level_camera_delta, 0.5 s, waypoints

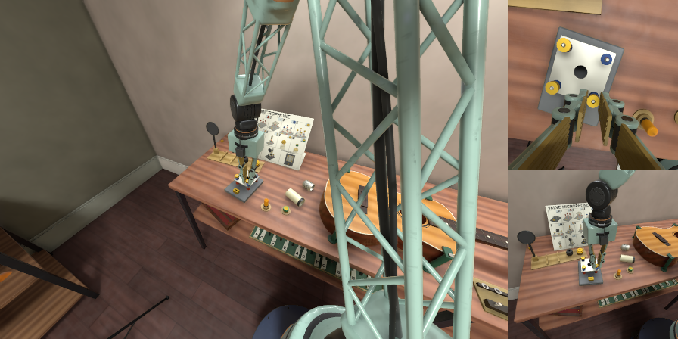R -30 561 560, 0 100 0, 91 0 -42, 19. Base. Head -5 42. Camera 653, 0 67 74, 100 0 0

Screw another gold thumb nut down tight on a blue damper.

R500502500500596500482 B500500500
